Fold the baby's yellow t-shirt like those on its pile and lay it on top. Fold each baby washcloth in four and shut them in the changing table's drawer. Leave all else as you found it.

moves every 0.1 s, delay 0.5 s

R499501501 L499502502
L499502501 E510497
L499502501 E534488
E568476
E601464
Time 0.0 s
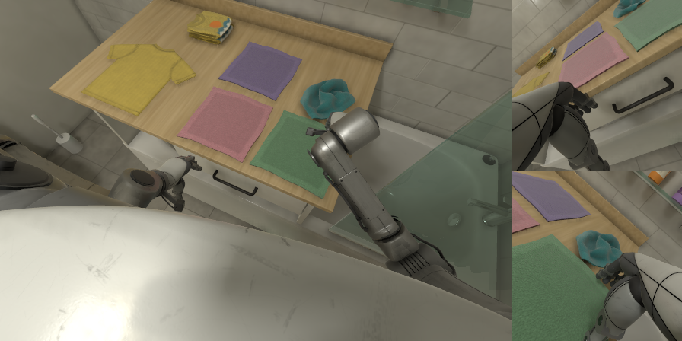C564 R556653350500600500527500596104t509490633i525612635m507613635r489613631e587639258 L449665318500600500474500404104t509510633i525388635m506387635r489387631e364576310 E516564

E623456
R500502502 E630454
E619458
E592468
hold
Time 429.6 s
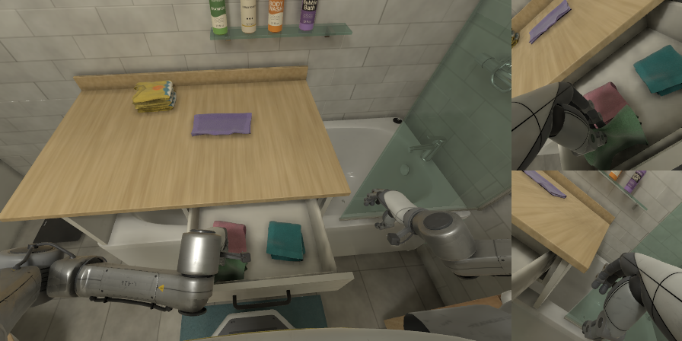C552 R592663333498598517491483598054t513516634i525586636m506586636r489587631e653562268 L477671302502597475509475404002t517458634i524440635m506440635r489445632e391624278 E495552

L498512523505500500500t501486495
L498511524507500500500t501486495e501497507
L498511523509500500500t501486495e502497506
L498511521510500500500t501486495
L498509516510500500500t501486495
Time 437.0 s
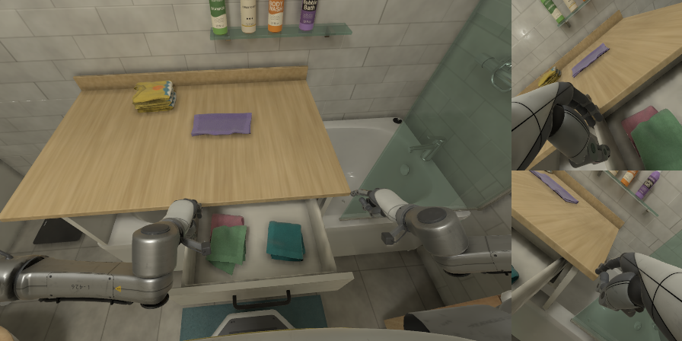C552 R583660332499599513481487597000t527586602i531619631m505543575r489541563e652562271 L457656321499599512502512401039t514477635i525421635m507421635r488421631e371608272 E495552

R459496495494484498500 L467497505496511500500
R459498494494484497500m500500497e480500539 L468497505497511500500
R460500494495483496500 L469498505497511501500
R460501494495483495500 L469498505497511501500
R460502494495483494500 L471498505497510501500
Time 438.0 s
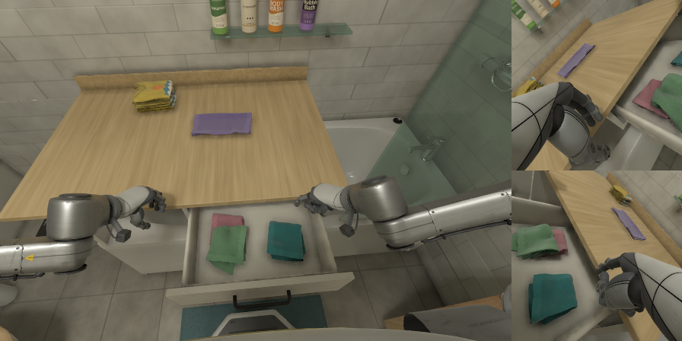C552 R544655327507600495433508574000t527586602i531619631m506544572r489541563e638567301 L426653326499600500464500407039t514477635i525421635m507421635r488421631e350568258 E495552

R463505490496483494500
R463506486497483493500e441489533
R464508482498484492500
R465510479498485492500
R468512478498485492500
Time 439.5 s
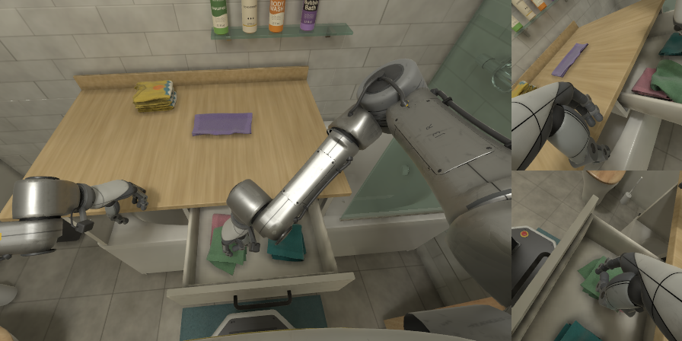C552 R497670309547588499412547502000t527586602i531619631m505544570r489541563e564568341 L414651328498600496451495413039t514477635i525421635m507421635r488421631e349555255 E495552

R501501500501500500500
hold
hold
hold
hold
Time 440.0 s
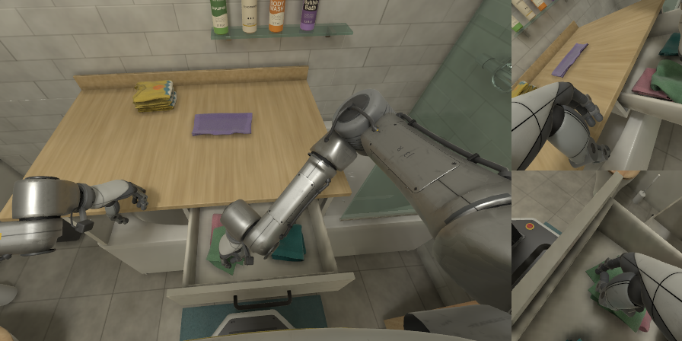C552 R495686307550587503414550495000t527586602i531619631m505544570r489541563e557580338 L414651328498600496451495413039t514477635i525421635m507421635r488421631e349555255 E495552

L502500498
L503500498
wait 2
R502502499 L501501499
R502508498
R503515498
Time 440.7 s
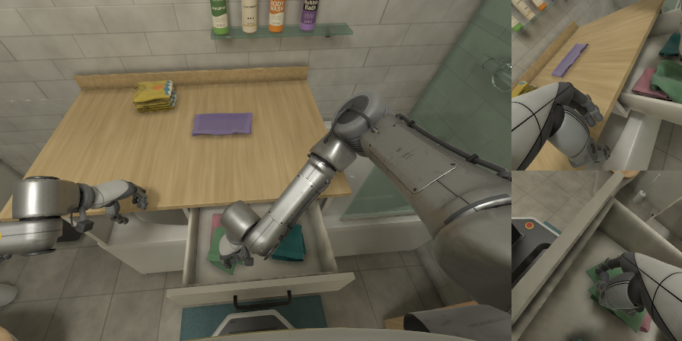C552 R495686307550587503414550495000t527586602i531619631m505544570r489541563e557580338 L414651327498600496451495413039t514477635i525421635m507421635r488421631e349555255 E495552

R503519497
R503518497
R502514498
R502510498
R503506500
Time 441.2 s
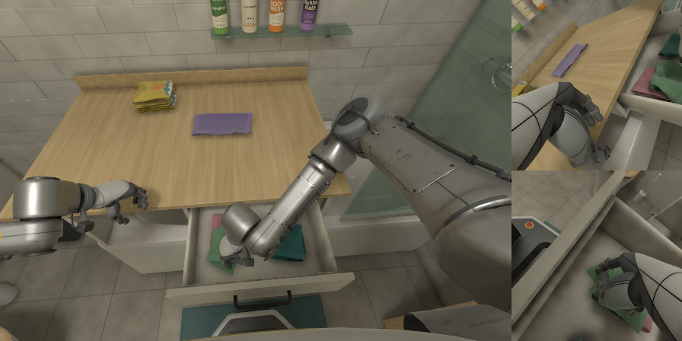C552 R495688307550587503414550495000t527586602i531619631m505544570r489541563e557581338 L414651327498600496451495413039t514477635i525421635m507421635r488421631e349555255 E495552

R506504500
R510504501
R513504503i499499500e505493503
R514504504
R514503504i499496501
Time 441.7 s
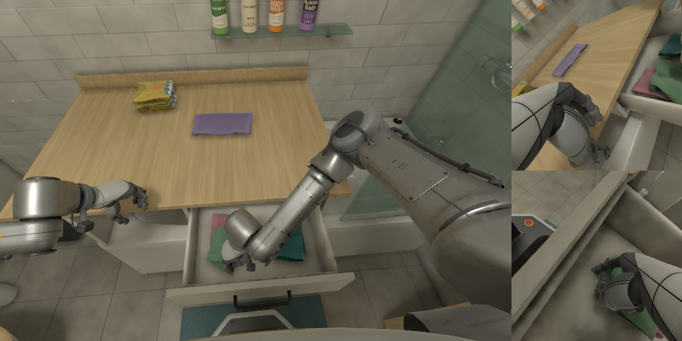C552 R496695306550587503413550495000t527586602i531618631m505544570r489541563e557587336 L414651327498600496451495413039t514477635i525421635m507421635r488421631e349555255 E495552

R514503504
R512503504i499496502
R508503502
R505503501i498496502
hold
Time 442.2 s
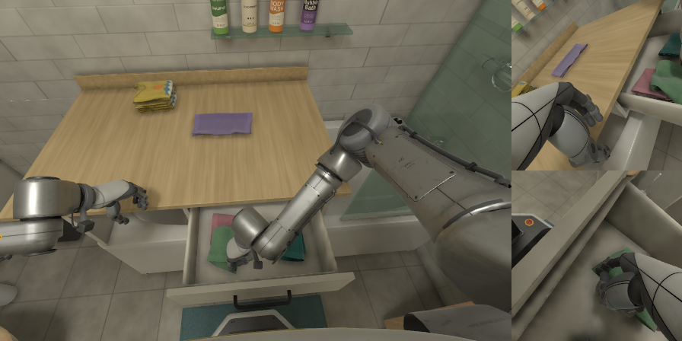C552 R499695308548588503413548495000t527586602i532621630m505544570r489541563e561587336 L414651327498600496451495413039t514477635i525421635m507421635r488421631e349555256 E495552

hold
Ri499496501
R505503501
R507502504i499497501
R509502507
R509502509i499499501
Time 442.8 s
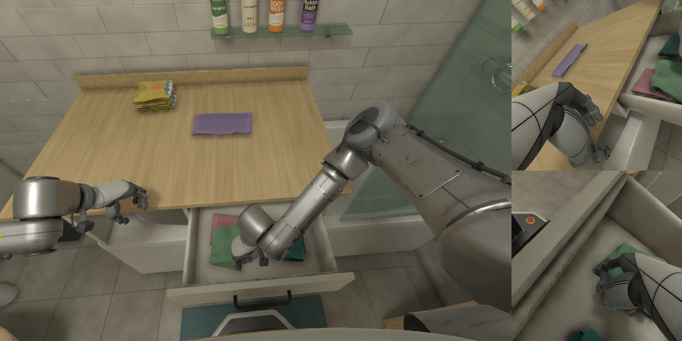C552 R503695309548588503413548495000t527586602i531619631m505544570r489541563e565586337 L414651327498600496451495413039t514477635i525421635m507421635r488421631e349555255 E495552

R509502510
R508502511i499500500
R506502509i499500500
R504502506i499501500
hold
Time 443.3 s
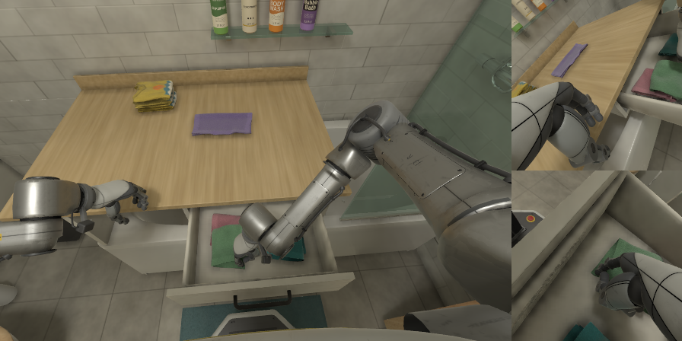C552 R504695311549587503413549495000t527586602i531617632m505544570r489541563e566585337 L414651327498600496451495413039t514477635i525421635m507421635r488421631e349555255 E495552

hold
Ri499501499
Ri499502499
R502496499
R502483497
